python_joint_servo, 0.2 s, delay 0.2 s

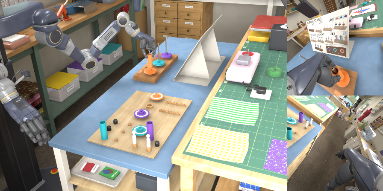R joints 43 49 -34 118 35 -115 18, 457 -257 173, 0 0 -100, 100 0 0, 96, tips 15 -12 123, 21 106 124, 4 106 125, -13 107 122, -28 104 102. L joints 82 50 -33 92 35 -93 22, 405 588 136, 19 -16 -97, -62 -79 1, 10, tips 15 -29 124, 15 -64 125, 7 -45 63, -10 -42 56, -22 -42 51. Torso joints 527. Base. Camera 1282 -827 808, -48 73 -48, 85 53 -5
right.servo_j([0.750, 0.852, -0.597, 2.061, 0.605, -2.012, 0.312])
right.gripper.move(0.096)
right.move_thumb(0.015, -0.012, 0.123)
right.move_index(0.021, 0.106, 0.124)
right.move_middle(0.004, 0.106, 0.125)
right.move_ring(-0.013, 0.107, 0.122)
right.move_little(-0.028, 0.104, 0.102)
left.servo_j([1.423, 0.871, -0.568, 1.613, 0.608, -1.623, 0.388])
left.gripper.move(0.010)
left.move_thumb(0.015, -0.029, 0.124)
left.move_index(0.015, -0.064, 0.125)
left.move_middle(0.007, -0.045, 0.063)
left.move_ring(-0.010, -0.042, 0.056)
left.move_little(-0.022, -0.042, 0.051)
torso.move(0.527)
base.move(0.000, 0.000, 0.000)

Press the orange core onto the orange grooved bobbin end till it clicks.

left.servo_j([1.429, 0.833, -0.578, 1.612, 0.590, -1.592, 0.371])
left.gripper.move(0.000)
left.move_thumb(0.017, -0.052, 0.116)
left.move_index(0.019, -0.042, 0.117)
left.move_little(-0.021, -0.041, 0.051)
